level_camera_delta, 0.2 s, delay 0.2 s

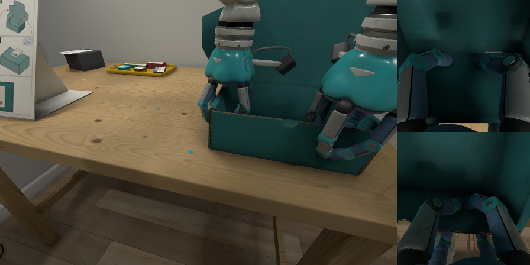R 184 150 190, 0 100 6, 53 5 -84, 1, tips 0 -6 121, 7 0 121, 0 8 123, -7 0 122. L 53 163 311, -2 100 1, 48 2 -88, 44, tips 0 27 122, 28 0 121, 0 -30 121, -30 0 122. Base. Head 9 33. Camera 193, 0 55 84, 100 0 0

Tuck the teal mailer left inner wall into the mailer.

R501510501500499499499t500523482i467500469m502463463r535500465 L495499503497500491478t500490498i488500498m500511498r511500498 B500500500
